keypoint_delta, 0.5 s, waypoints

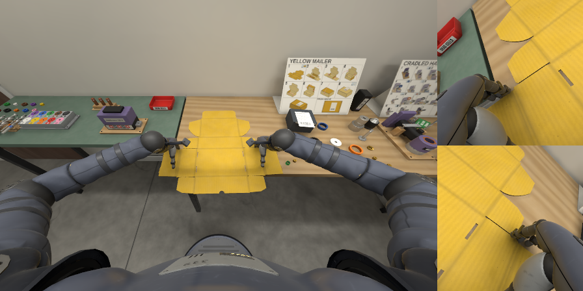R 194 573 391, 0 99 -11, -4 11 99, 96, tips 15 -12 123, 21 106 124, 5 107 125, -13 106 122, -28 104 102. L -203 573 384, 0 99 -12, 5 -12 -99, 96, tips 15 12 123, 21 -103 125, 4 -107 125, -13 -107 122, -28 -104 102. Base. Head 0 52. Camera 1454, 0 79 62, 100 0 0

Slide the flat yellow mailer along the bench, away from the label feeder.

R502501467493499498503501498t500501500i500499500m500498501r500499500l500500500 L499501478493499498505501498t500500500i500496498m499502501r500500500l500500500 B500500500
